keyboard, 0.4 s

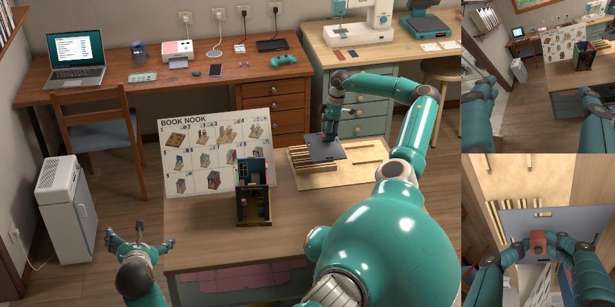R 279 1123 1603, -18 98 -2, 10 0 -99, 18, tips 0 -18 145, 12 17 146, -12 17 146. L -277 881 875, -16 43 89, 96 26 4, 126, tips 0 75 145, 12 -74 147, -12 -74 147. Base. Camera 2152, -4 59 80, 100 7 0

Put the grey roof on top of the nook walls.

R> a74 r33 s48 e2 x15
